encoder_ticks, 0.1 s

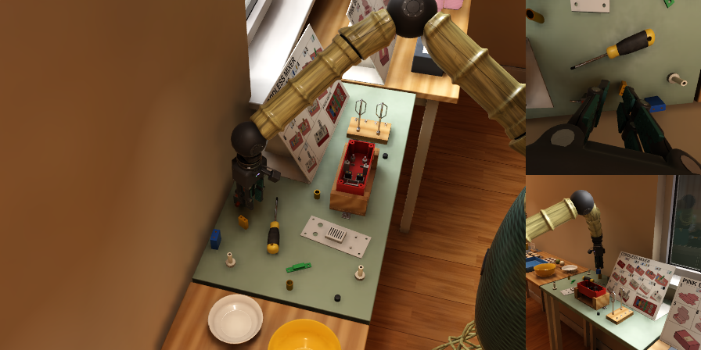R joints 120 18 45 92 -62 -58 -109, 811 -56 117, 5 -3 -100, 29 96 -1, 25. Torso joints 624. Base. Camera 286 888 1393, 31 -60 -74, -91 -42 -4
3415,2258,2555,3093,1348,1386,808,25,624,0,0,2048

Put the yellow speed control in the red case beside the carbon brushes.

3372,2231,2560,3033,1376,1382,811,25,624,0,0,2048
